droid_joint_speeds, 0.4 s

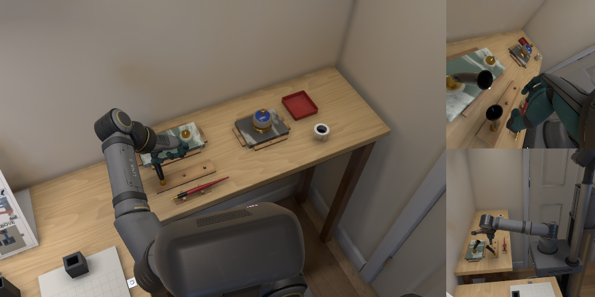R joints -80 61 -97 83 25 97 80, 436 107 79, -3 0 -100, -6 -100 0, 22, tips 13 15 90, 14 63 92, 5 37 63. Torso joints 349. Base. Camera -182 220 941, 55 -23 -80, -41 -91 -2

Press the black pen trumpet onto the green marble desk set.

[-0.10, 0.06, 0.06, 0.00, 0.04, 0.08, 0.14, 0.72, 0.000, 0.000, 0.000, 0.000, 0.000, 0.000, 0.000, 0.000, 0.000, 0.000, 0.000, 0.000, 0.000]
